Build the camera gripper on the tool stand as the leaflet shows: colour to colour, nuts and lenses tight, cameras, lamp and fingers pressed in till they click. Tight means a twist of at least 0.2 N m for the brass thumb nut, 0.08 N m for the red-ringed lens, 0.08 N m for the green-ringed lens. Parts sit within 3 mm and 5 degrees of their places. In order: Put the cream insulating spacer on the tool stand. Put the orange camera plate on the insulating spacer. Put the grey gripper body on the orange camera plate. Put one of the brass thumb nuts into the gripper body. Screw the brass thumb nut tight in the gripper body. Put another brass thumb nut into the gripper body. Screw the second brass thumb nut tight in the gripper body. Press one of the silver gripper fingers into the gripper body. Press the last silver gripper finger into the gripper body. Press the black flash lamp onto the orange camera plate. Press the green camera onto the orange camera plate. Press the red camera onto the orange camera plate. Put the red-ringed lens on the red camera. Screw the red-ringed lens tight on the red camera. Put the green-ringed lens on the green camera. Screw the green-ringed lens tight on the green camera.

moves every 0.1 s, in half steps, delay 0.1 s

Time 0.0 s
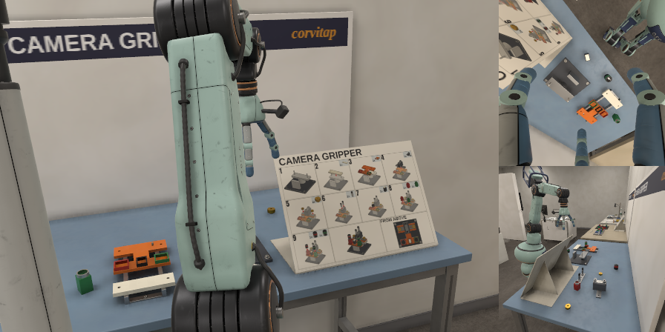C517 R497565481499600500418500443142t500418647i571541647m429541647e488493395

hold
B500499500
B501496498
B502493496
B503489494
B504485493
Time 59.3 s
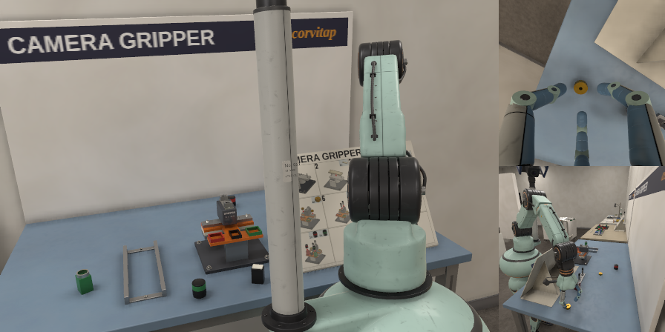C517 R599627574500600500404500471054t500465647i530517647m470518647e579516505

R502514501
R504524501i496498500m504498500
R504530501500498500500t500506500i496498500m504497500
R502528499t500505500i496498500m504497500
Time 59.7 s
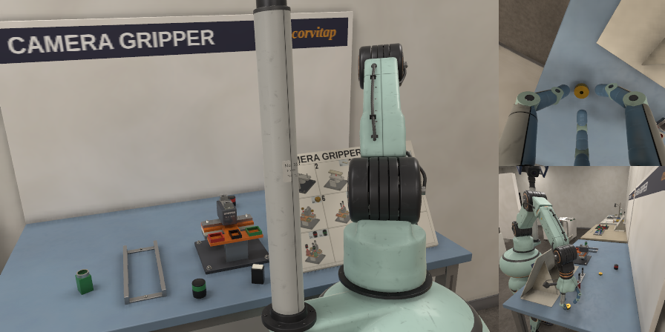C517 R599632574500600500405500470043t500471647i526515647m474515646e579519506

R502524499t500506500i496498500m504497500
R500516500t500506500i496498500m504498500
R500510500t500505500i496497500m504498500
Rt500505500i496497500m504498500
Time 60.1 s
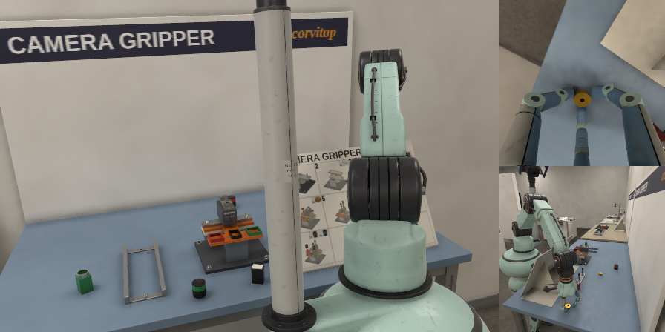C517 R600636574500600500405500470031t500479647i522513647m478512647e580521507

Rt500505500i496497500m504498500
Rt500505500i496498500m504498500
Rt500506500i495498500m504498500
Rt500500499i499500500m504498500
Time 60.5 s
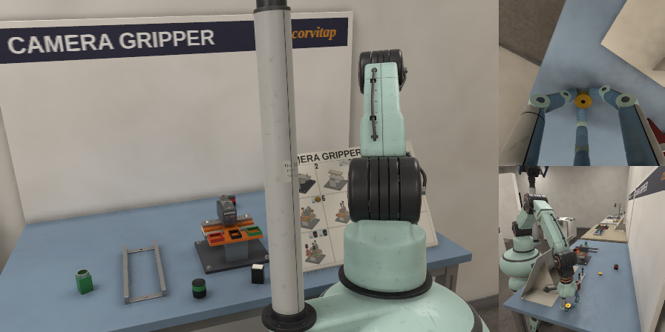C517 R600636574500600500405500470023t500484647i518511647m482510647e580521507

Rt500503499i497498499m503498499
Rt500508496i491494495m509495495
Rt500511495i487492493m511493494
hold
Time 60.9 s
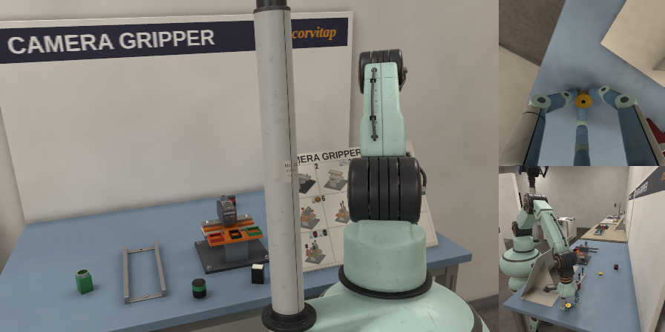C517 R600636574500600500405500470020t500485647i518510647m484510646e580521507

Rm510494495
R500496500
R500492500
R500486500
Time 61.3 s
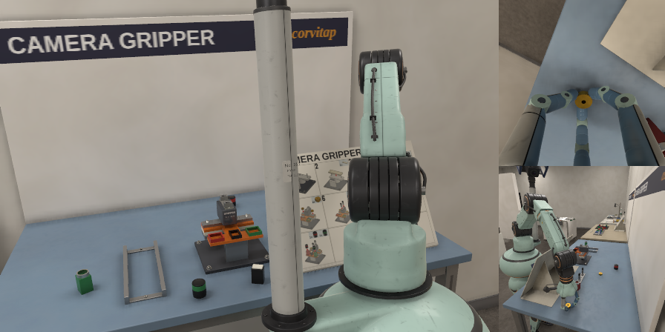C517 R600635574500600500405500470020t500485646i517510646m484510646e580520507

R500480500
R500474500
R500474500
R500480500
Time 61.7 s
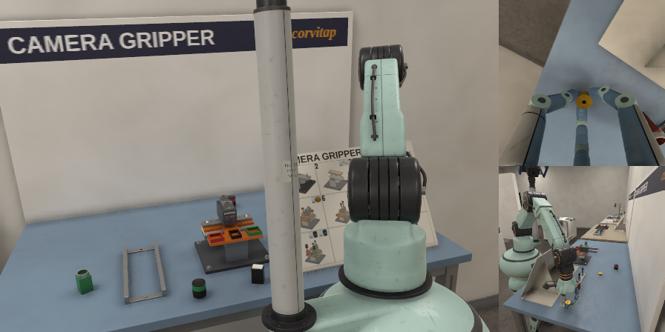C517 R600630574500600500405500470019t500485646i517510646m484509646e579518506

R500486500
hold
hold
hold
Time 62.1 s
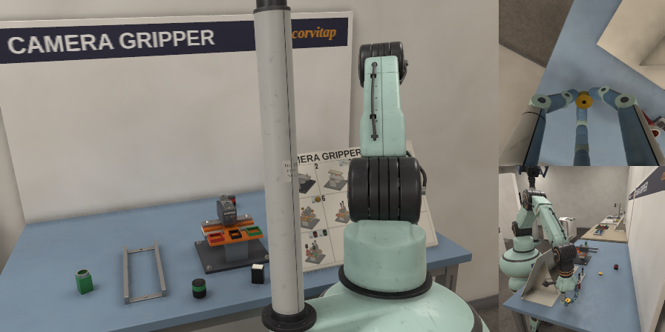C517 R600629574500600500405500470019t500485646i517510646m484509646e579517505

R496494501
R490488501
R473484499
R456480497
R437474498500498500500
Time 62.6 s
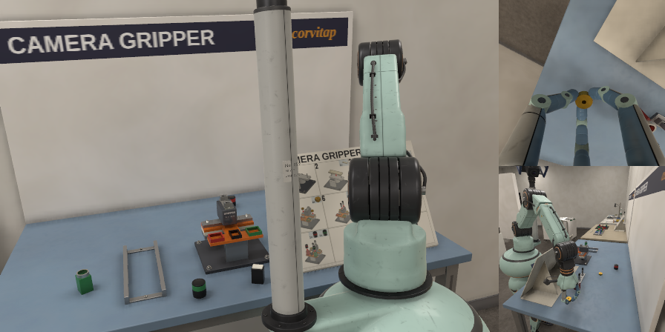C517 R595626574500600500405500470019t500485646i517510646m484509646e576514504

R424470496
R411466493500496500500
R404464489498496501500
R403464485i488491493m510496495
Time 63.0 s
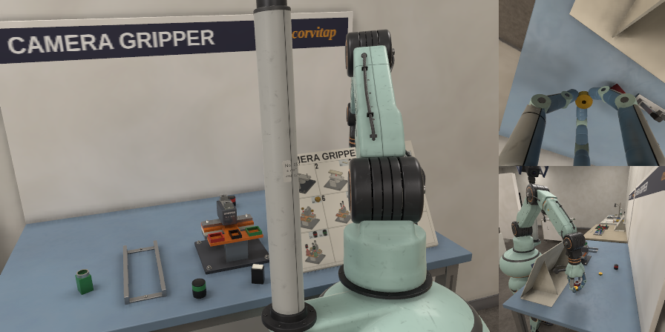C517 R578619572501600500405501468019t500485646i517510646m484509646e566507500

R404462481498498501500i487491493m511495495
R406462474500496500500
R407462471501496502500
R406460467499496502500i488492494m510496496
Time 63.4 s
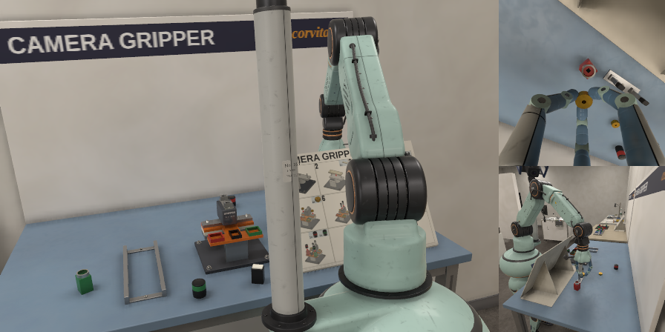C517 R557611567501600500406501466019t500485646i518510646m485509646e556499494

R410460464498496501500t500510496i486491493m511495495
R410462460t500511495i484490491m513494493
R413462455498496501500t500512494i483489490m514492492
R416462450t500511495i484490491m513493493
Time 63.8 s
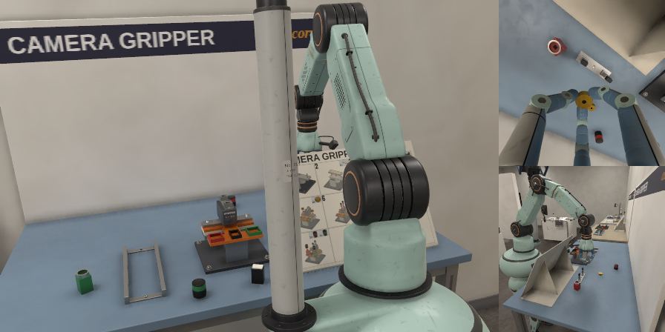C517 R537602559501600500407501463019t500486646i518510646m485509646e548493485

R417462446499496502500t501512494i482490490m514493492
R421462445i483490491m514493493
R422464442498498501500
R423472436498496501500t501512494
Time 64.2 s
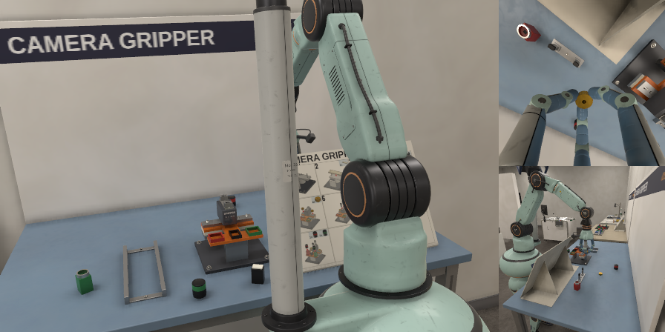C517 R519594547501600500408500461018t500486646i518510646m485509645e543487475

R425482429
R428494424498496501500
R430506424498496501500
R440526431
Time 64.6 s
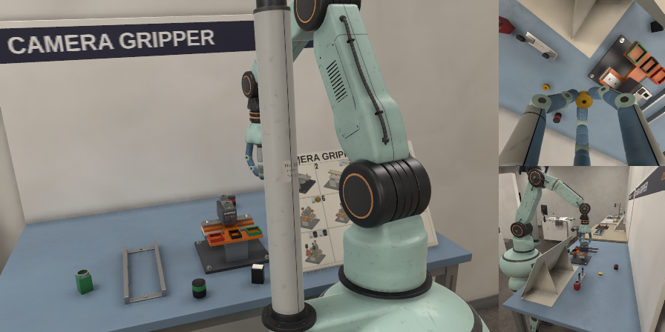C517 R503591531501600499409501458018t500486646i518510646m485509645e539483467

R454542444499498502500
R475556467
R493562489
R500556500
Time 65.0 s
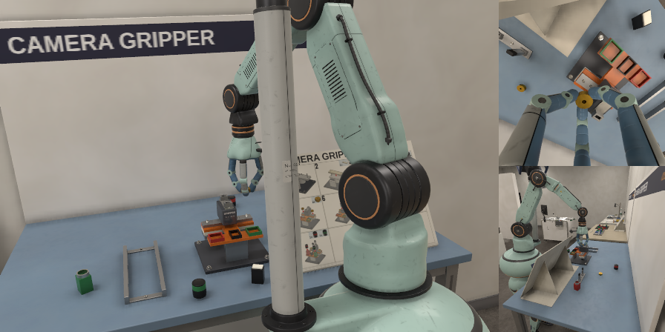C517 R495601521501600499410500457018t500486646i518509646m485509645e535485468

R501544502
R500528500
R500516500t501508496i487493493m508496496
R500508500t501508496
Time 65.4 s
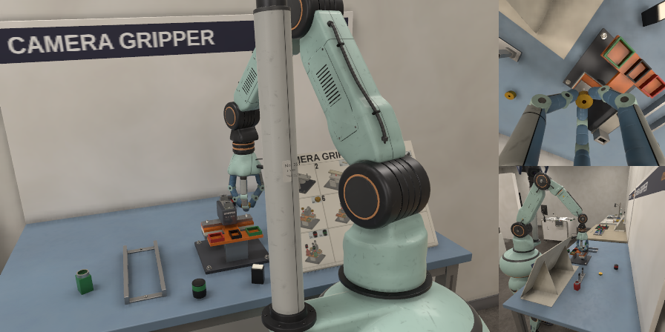C517 R495609521500600498409500457018t500486646i518509646m485509645e533487472

Rt501508496i486492493
Rt501509496i485492492m509495495
Rt501508497i486492493m508495496
Rt501508497
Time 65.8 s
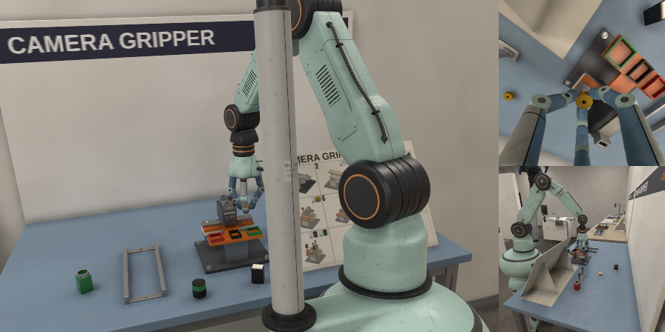C517 R495610521500600498409500457019t500486646i517510646m485509646e532487472

R500504500t501508496
R500508500502500499500
R501510502t501510495i485491492m511495495
R501510502t501508497i486491493m509496497
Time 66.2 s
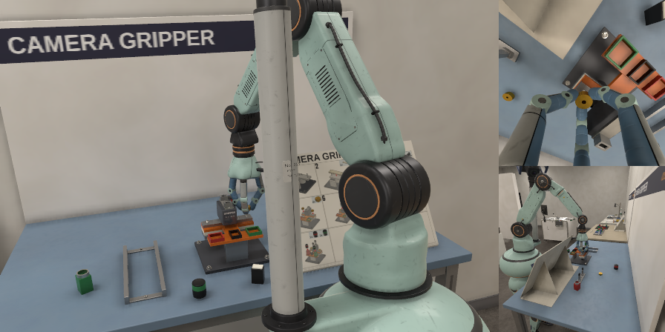C517 R495611521501600499410500457019t500485646i517510646m484509646e532488472

R500510500t501508497
R500508500t501508496m509496496
R500506500t501508496
R500506500t501508496
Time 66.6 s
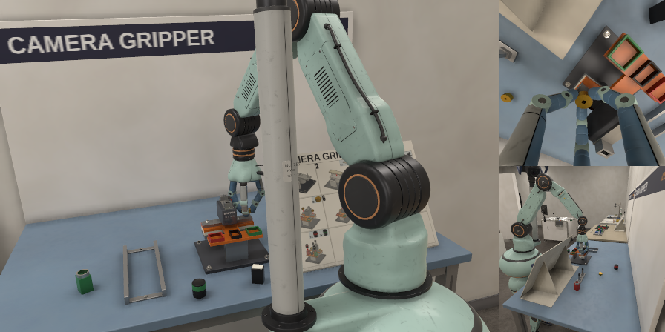C517 R495613521501600499409500458019t500485647i517510646m484509646e531489473

R500504500500506500500t501508496
R500500500500514500500
R500502500500518500500t501510495i484491491m510496495
R500502500500518500500t501508496i485492492m508496496
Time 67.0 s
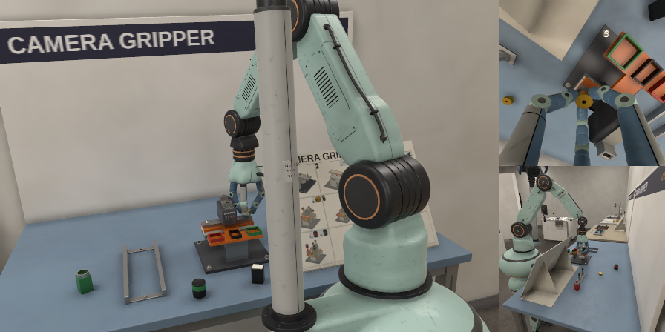C517 R495614521501600499407500464019t500485646i518509646m485509646e531489473

Rt501508496
R500500500500504500500t501509496i484492492m510495495
Rt501510496
Rt501510496
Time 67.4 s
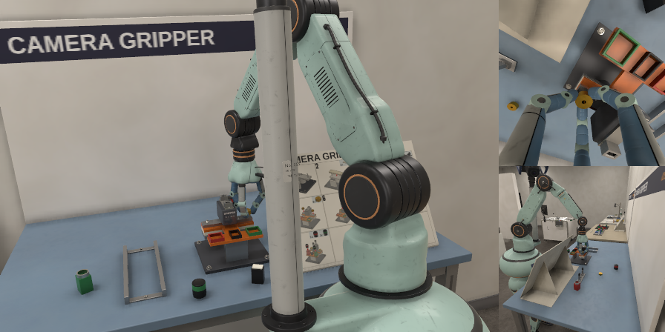C517 R495614521501600499405500470019t500485646i518509646m485509646e531489473

Rt501507497i488493494m507496497
R501500502501500502500t500502499i496498498m503499499
R502500501499500504500t500499500i501500500m499501500
R504498501498500509500t500497500i502501500m497502500
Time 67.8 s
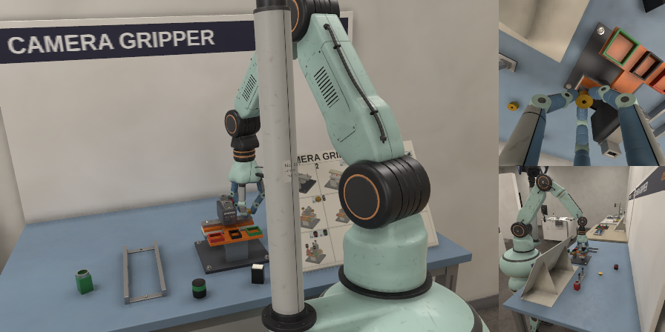C517 R495614521499600499405499470021t500485647i519510646m484510646e532489473

R504498501497500511500t500495500i504502500m496502500
R498496499498500509500t500480500i514508500m484508500
R489496497500500506500t500471500i525515499m476513500
R475494492498500509500t500465500i531518499m468518500
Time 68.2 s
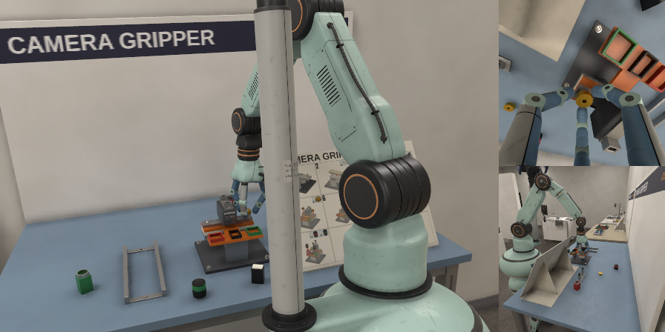C517 R494613521493600498405492470051t500467647i531517647m471517646e533488473

R466490489497500511500t500462500i533520500m466520500
R459488486495500514500t500463500i528517501m467519500
R458488484495500514500i521514499m478514499
R466490489496500509500t500488499i509506499m490506499
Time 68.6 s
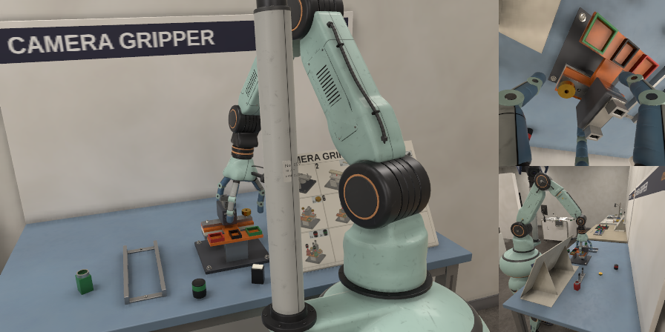C517 R486611518484599495406483471139t500422647i567539647m432539647e533487472

R477492492498500507500i502501499
R489498497
R496500499
hold
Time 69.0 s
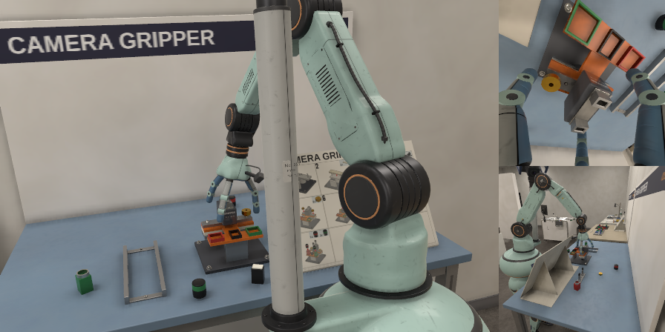C517 R482610517481598494406480471142t500420647i569540647m431540647e532487471

hold
R491498484
R481496470
R469496469
R459498478499500502500
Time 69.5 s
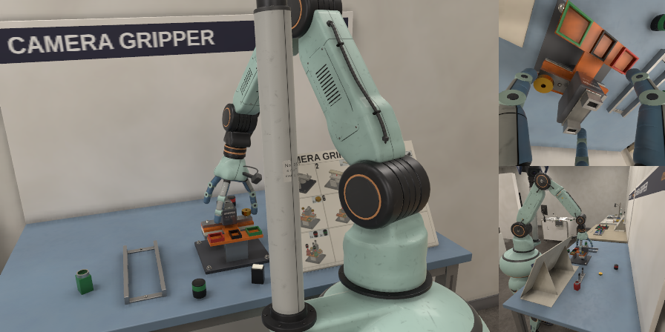C517 R480609513481598494406480471142t500418646i569540647m431540647e531487469

R452500492t500504501
R452500507t500508503
R465500522t500508503
R484500531t500505502
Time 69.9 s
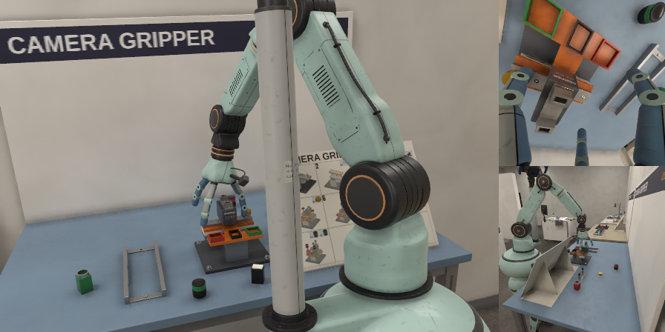C517 R471609511480598494406479472142t500419646i569540646m431540647e527489470

R509500533t500501500
R526500528t500498499
R539500521
R546500510
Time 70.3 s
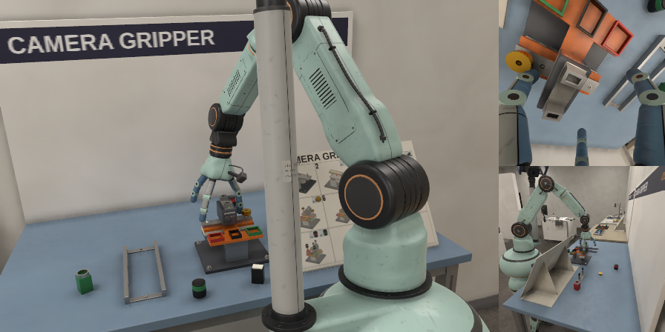C517 R473609518480598494407479471140t500425648i569540646m431540647e529490473

R548502493t500492498
R537500477499502498500t500490497
R516500469t500494498
R493500467t500499499
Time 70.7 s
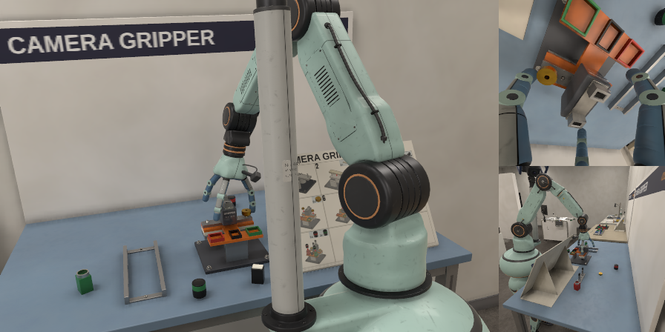C517 R481609516480598494407479470142t500418646i569540646m431540647e532487471

R472502472t500502501
R459500478t500503501
R454500492
R454500506t500509503
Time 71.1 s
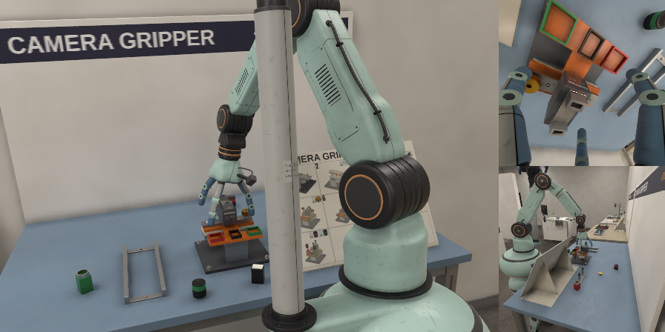C517 R476609510480598494406479472142t500413644i569540646m431540647e529487469

R465500522t500509503
R482500532
R509500533t500500501
R528500528t500498499
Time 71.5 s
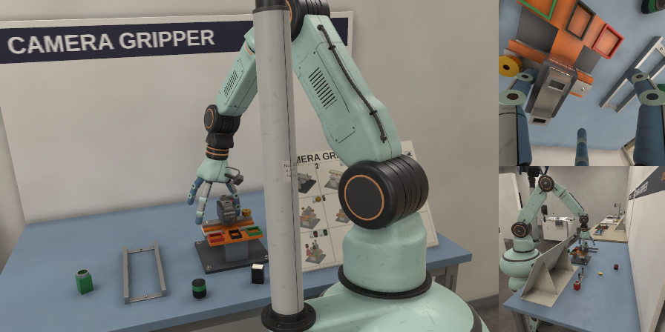C517 R470609515480598494406479471142t500423647i569540646m431540647e527490472

R541500520
R546500510t500495498
R546502494t500490497
R537502477t500488497
